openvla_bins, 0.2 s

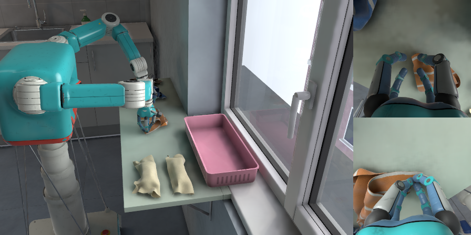R -137 53 1513, 0 89 46, -100 0 0, 1, tips 0 -3 124, 12 0 125, 0 12 125, -15 0 123. L -147 -79 1704, 20 85 49, 95 -29 13, 35, tips 0 24 123, 24 0 123, 0 -24 123, -24 0 123. Base. Camera 768, -1 -88 -47

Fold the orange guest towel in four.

128 128 128 128 128 128 0 128 137 120 109 128 117 128 110 116 144 128 119 128 128 128 128 128 128 70 128 128 128 128 128 128 128 128 128 128 128 128 128 128 128
